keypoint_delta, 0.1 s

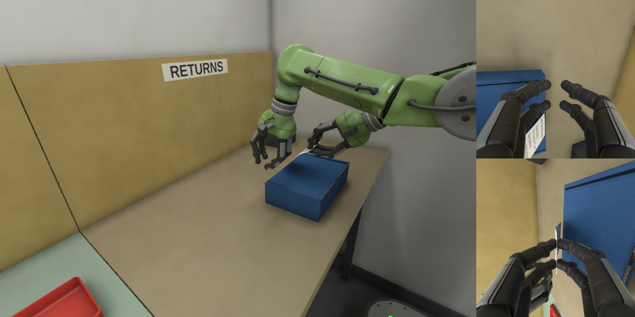R 205 249 612, -63 57 52, 47 82 -33, 0, tips 18 -4 146, 18 8 146, -18 7 146, -18 -5 145. L 62 271 581, -24 95 19, -75 -31 59, 14, tips 19 15 147, 18 -15 146, -18 -15 146, -18 15 146. Base. Camera 1207, -3 41 91, 100 7 0

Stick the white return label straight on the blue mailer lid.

R501512499t500510495i500485493m500488495r500512494 L517503517496499502503501496t500500499i500500500m500500500r500500500 B500500500
